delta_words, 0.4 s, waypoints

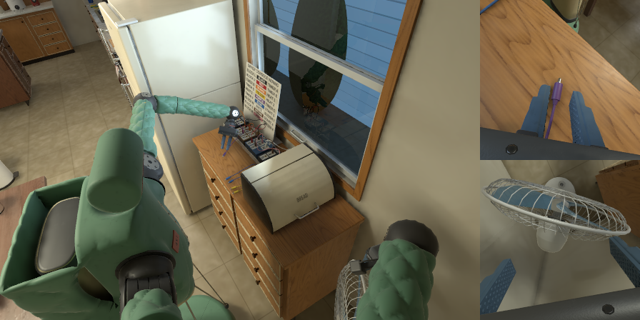R 271 713 281, 0 100 0, -29 0 96, 110. L -192 1098 1293, -29 72 -63, -91 0 41, 24. Base. Camera 1142, -6 68 73, 100 9 0

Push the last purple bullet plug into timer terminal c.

R right 0 L left 4 down 26 near 11 tipaway 1 cw 2 tipright 1 B500500500
